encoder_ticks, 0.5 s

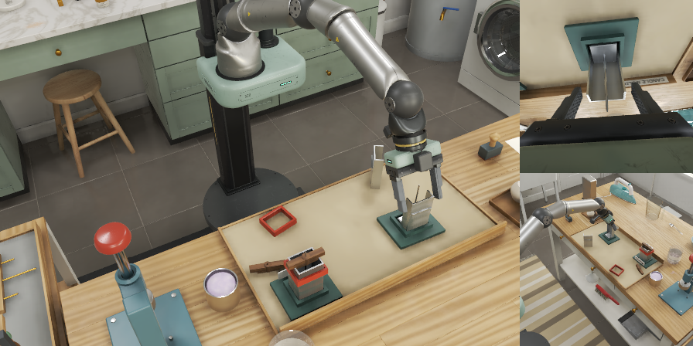R joints -13 60 -17 47 13 46 5, 842 78 111, 47 -2 -88, 6 100 0, 80. Torso joints 523. Base. Camera 1377 -509 898, -68 28 -68, 43 90 -6
1897,2733,1858,2585,2194,2574,2104,80,523,0,0,2048

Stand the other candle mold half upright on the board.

1936,2620,1944,2723,2200,2561,1910,80,523,0,0,2048
